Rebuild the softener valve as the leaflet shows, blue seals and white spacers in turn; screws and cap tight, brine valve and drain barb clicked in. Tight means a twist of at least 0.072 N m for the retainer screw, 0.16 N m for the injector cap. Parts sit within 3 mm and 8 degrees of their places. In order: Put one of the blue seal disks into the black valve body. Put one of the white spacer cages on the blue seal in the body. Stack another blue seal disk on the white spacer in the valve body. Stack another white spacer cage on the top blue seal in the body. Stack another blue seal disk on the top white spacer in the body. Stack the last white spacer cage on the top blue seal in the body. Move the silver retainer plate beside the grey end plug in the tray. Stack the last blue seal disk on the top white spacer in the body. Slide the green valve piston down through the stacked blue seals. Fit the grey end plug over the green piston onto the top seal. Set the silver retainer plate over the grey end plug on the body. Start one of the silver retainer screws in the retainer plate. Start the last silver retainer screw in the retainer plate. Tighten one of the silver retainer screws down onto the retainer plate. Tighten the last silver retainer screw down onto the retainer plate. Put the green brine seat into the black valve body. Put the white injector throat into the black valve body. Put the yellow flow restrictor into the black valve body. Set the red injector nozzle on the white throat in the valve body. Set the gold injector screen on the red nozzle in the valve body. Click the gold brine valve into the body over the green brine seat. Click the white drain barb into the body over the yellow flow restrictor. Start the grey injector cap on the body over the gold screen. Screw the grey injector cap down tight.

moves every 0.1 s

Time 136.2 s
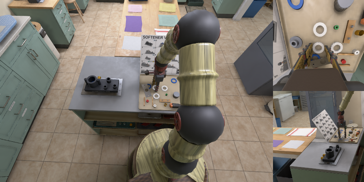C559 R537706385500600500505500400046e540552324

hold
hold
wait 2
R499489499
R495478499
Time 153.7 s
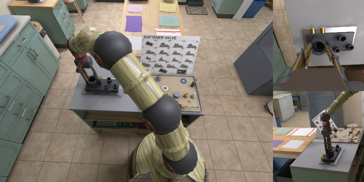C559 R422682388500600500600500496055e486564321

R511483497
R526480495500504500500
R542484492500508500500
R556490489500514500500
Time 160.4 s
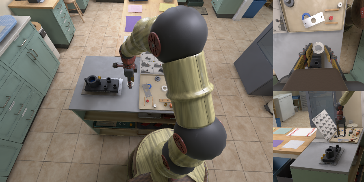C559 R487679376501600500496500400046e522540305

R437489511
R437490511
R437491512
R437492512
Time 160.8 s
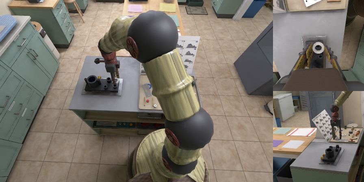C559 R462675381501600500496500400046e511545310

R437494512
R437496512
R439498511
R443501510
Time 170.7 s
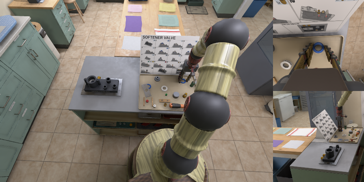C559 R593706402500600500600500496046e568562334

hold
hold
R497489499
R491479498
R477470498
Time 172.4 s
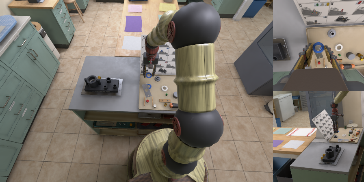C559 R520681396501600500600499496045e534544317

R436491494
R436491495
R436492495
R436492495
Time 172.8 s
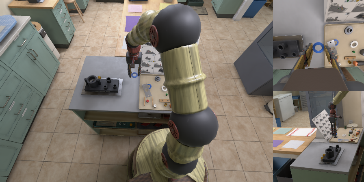C559 R494678394501600500600499496045e523545316

R436493494
R436494494
R436495495
R436496495
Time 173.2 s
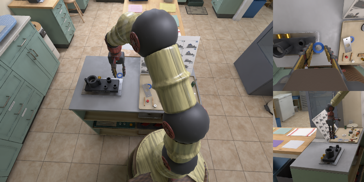C559 R472676392501600500600499496045e512547316

R436496495
R437497495
R437498495
R440500495
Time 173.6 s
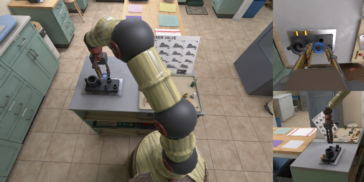C559 R446675390501600500600499496045e500553318

R443502495
R451504496
R461506496
R475507497
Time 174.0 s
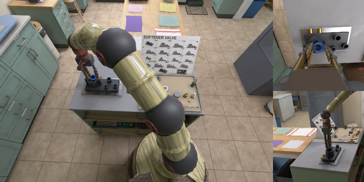C559 R424677388501600500600499496045e489560319

R486507498
R495505499
hold
hold
hold
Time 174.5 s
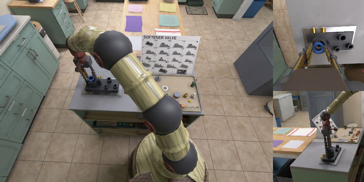C559 R421680388500600500600500496045e486563320

hold
hold
R503498500
R504498500
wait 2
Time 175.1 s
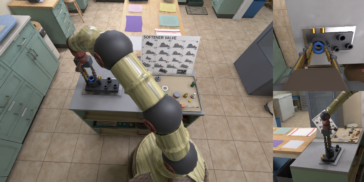C559 R422680388500600500600500496045e487563320

hold
R501503499
R502506499
R502506499
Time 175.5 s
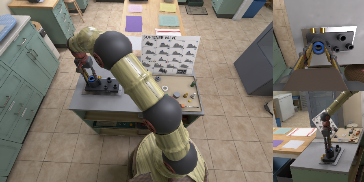C559 R422682388500600500600500496045e486563320

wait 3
R501498499500500500510
R501498499500500500509
hold
hold
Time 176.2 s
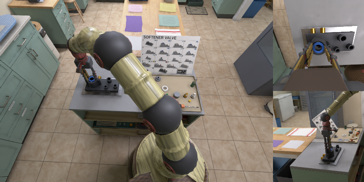C559 R422682388500600500600500496046e486564321

hold
R502498499
hold
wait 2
R503490499500500500503
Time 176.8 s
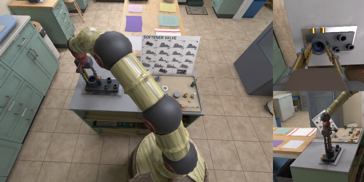C559 R422682388500600500600500496054e486563321

R508482499
R523478499
R541483498
R556489497
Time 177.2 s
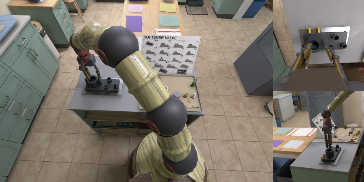C559 R430676388500600500600500496058e493557318

R563493497
R566497497
R566499497
R567501496
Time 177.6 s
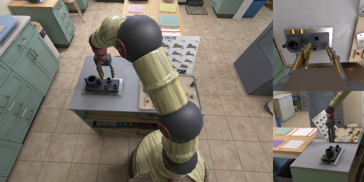C559 R451675387499600500600501496057e505549314

R567502497
R567503497
R567504497
R567506497
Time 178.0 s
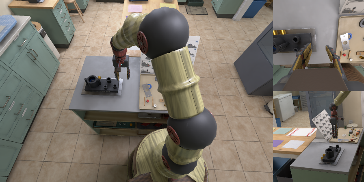C559 R481677386499600500600501496057e518544311

R567507497
R567508497
R567509497
R566510497
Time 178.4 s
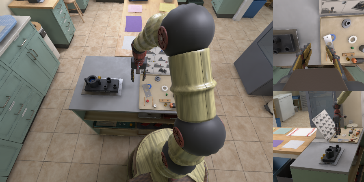C559 R507680385499600500600501496057e529542310

R566512497
R565514497
R565517497
R562519497
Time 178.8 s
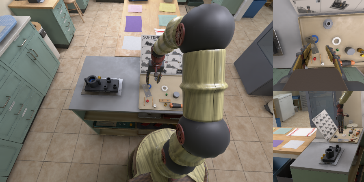C559 R533686384499600500600501496058e538542312

R557522498
R547523498
R536523498
R522520498
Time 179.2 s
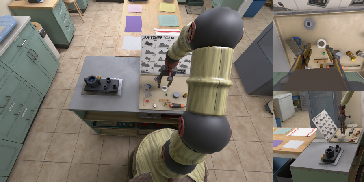C559 R552696383499600500600501496057e546547317

R510516499
R503508500
R500503499
hold
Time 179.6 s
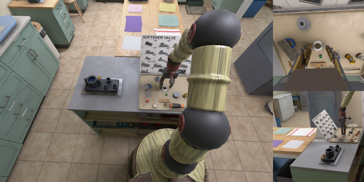C559 R555701383500600500600500496058e548549320

hold
hold
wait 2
R498498499
hold
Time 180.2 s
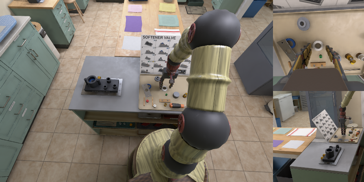C559 R555701383500600500600500496058e548549320

hold
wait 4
R499505500
R499511501
R499513500
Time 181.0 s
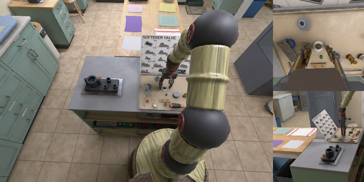C559 R554703384500600500600500496057e548551322

R499509500
R499504499
hold
R500498499
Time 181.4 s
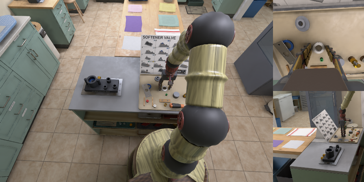C559 R554706384500600500600500496058e548552323

hold
hold
R500498499500500500485
hold
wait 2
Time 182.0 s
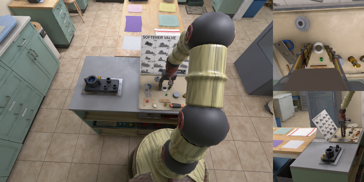C559 R554706384500600500600500496055e548552323

hold
hold
hold
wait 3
R497488499
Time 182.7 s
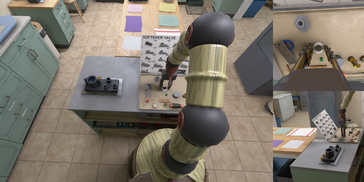C559 R554706384500600500600500496046e548552323

R492478499
R478468500
R462466499
R448467501
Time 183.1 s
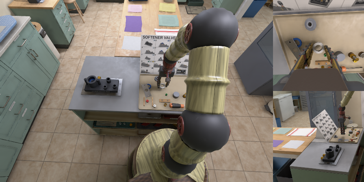C559 R549697384500600500600500496046e543547317

R442472502
R439477502
R438480502
R437482502
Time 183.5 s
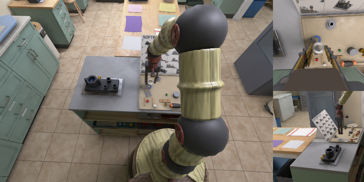C559 R523686385501600500600499496046e534543312

R437484501
R437485501
R437486502
R436488502
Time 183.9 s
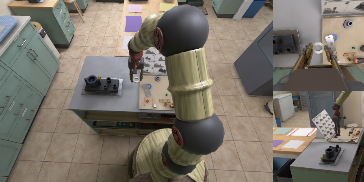C559 R498680386501600500600499496046e524543311

R436490502
R436490502
R436492502
R437493501
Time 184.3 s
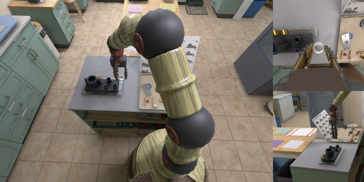C559 R472676387501600500600499496046e513546313

R437494502
R436495502
R436497502
R439498502
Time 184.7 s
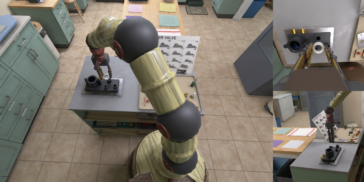C559 R446675387501600500600499496046e500552316

R443501501
R451503501
R461506501
R475508501
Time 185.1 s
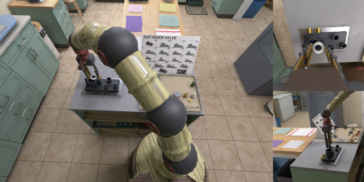C559 R426676388501600500600499496046e489560319

R486509500
R495505500
hold
hold
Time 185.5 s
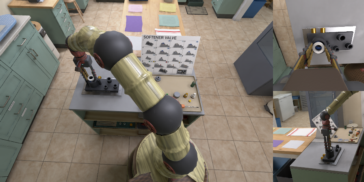C559 R421679388500600500600500496046e487563320

hold
hold
hold
R503498500
Re496500504
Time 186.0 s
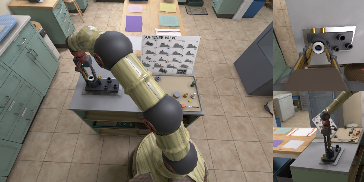C559 R421679388500600500600500496046e486563320

R503498499
hold
hold
hold
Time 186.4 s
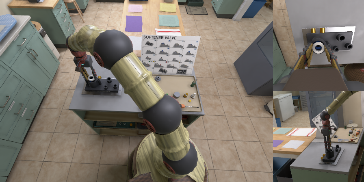C559 R422679388500600500600500496046e486562320

R502501499
R502504499
R502506499
R501505499
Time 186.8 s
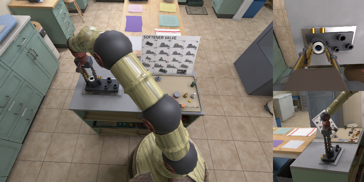C559 R422681388500600500600500496046e486563321

hold
hold
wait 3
R502498500500500500510
R502498499500500500508
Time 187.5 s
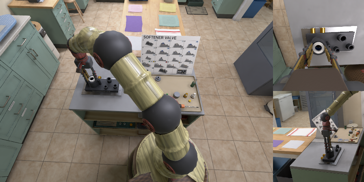C559 R422682388500600500600500496046e486563321

hold
R501498499
hold
hold
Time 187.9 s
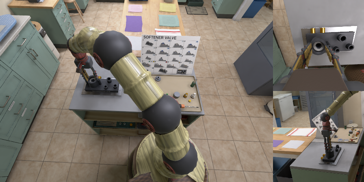C559 R422682388500600500600500496054e486563321

hold
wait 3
R503490499
R507482499
R520478497501499500500
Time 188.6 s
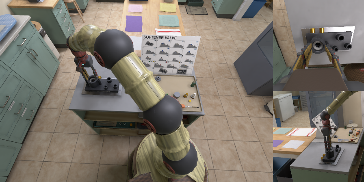C559 R423679388500600500600500496054e487562320

R536483495501498500500
R551488494501497500500
R560493493500496500500
R564498493500494499500
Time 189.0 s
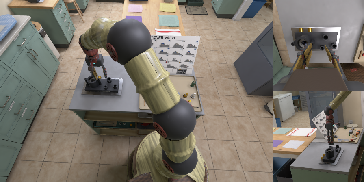C559 R443674386499600501600501501054e498552315

R564502492501493498500
R563504492501493498500
R564505491501493498500
R564507492501493499500
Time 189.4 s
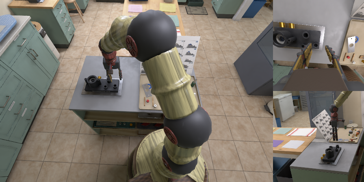C559 R468677383501600503599499511054e510545311

R564509492501493499500
R563511492501493498500
R562513492501493498500
R561516492501493498500
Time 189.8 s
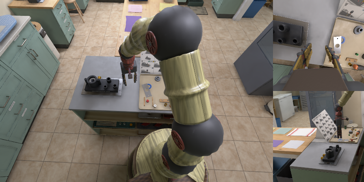C559 R490682381501600504598498520054e521541308

R561518493501494498500
R558521493500495498500
R552524494500496498500
R541525495500497499500
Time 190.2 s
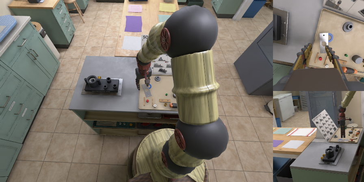C559 R514692378502600505596496528054e528542310

R530525496
R518521497
R509516498501500499500
R503507500
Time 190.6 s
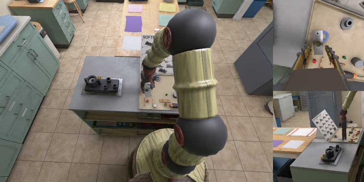C559 R521700377502600505596496528054e531546314

R501502499
hold
hold
hold
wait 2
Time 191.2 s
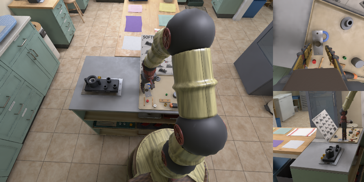C559 R521700377503600506596496528054e531546315

R500498499
hold
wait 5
R500506499
R501512498501500499500
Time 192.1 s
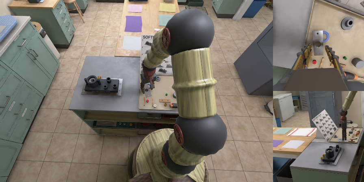C559 R521701377503600506596496528054e531546315

R501514498
R501510499
hold
R501501498
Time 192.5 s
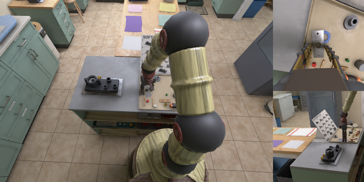C559 R521706377504600506596495528054e530549318

hold
hold
R500499499500500500483
hold
hold
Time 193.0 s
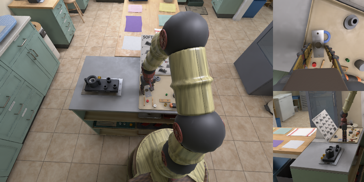C559 R521706377504600506596495528054e530549318

R501499499
hold
hold
hold
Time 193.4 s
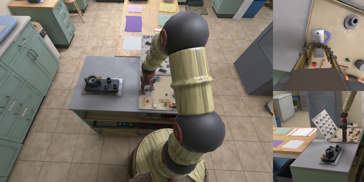C559 R521706377503600506596495528044e530549318

hold
hold
hold
hold
hold
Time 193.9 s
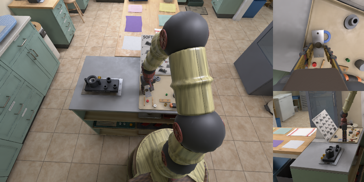C559 R521706377504600506596495528043e530549318

R503489500
R507480501
R520473505500504501500
R534475509499508502500
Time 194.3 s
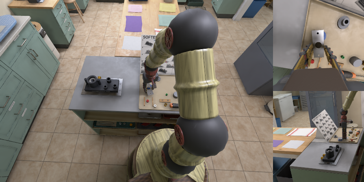C559 R526699378503600506597495525043e533546314

R549481515498512502500
R558490517497515502500
R560499517497516501500
R557505515497514501500
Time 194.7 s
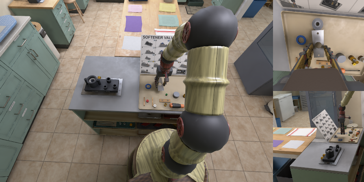C559 R545695384500600502600499508043e543546317

R547511511498511500500
R535514509499508500500
R521515505
R510514502
